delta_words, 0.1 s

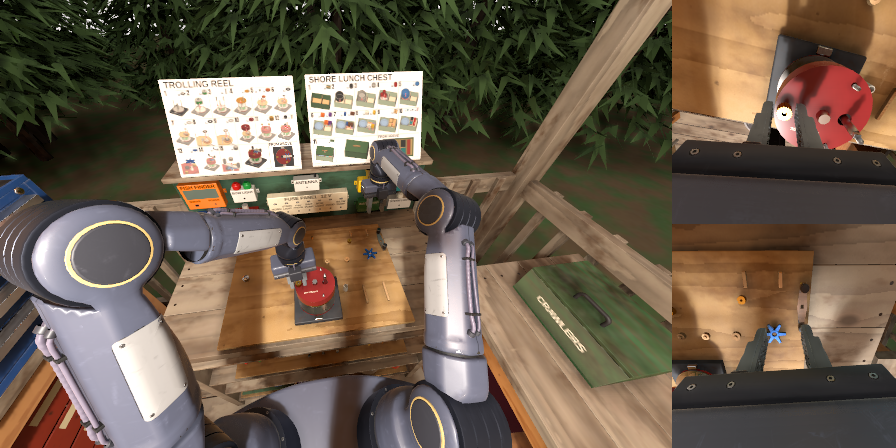R 145 538 626, 1 100 0, 98 0 22, 38. L -111 584 348, 0 100 0, 96 0 27, 25. Base. Camera 722, 0 70 71, 100 0 0

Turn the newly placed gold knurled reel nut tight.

R right 0 L right 0 ccw 29 B500500500
